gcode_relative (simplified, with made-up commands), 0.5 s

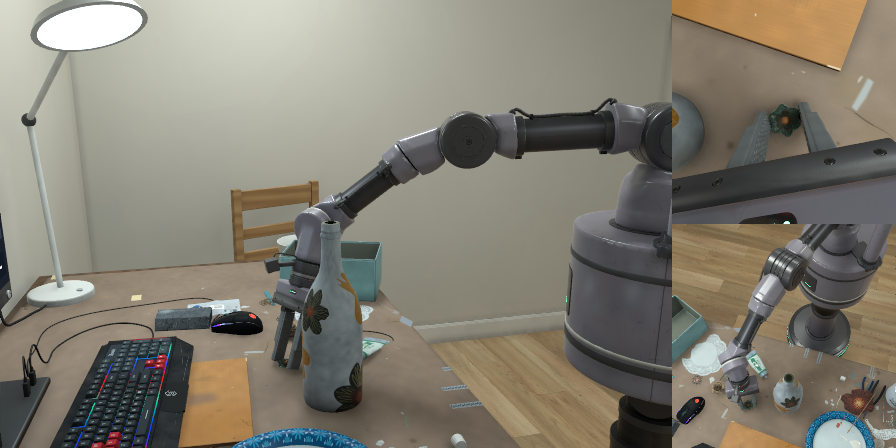R 608 355 16, 9 33 -94, 97 -26 0, 37. Camera -44 1200 532, 52 -82 -23, -85 -53 -1

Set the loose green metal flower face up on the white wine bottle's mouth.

G91 G1 X-1.5 Y0.5 Z72.0 A0.0 B0.0 C0.0 S32.7
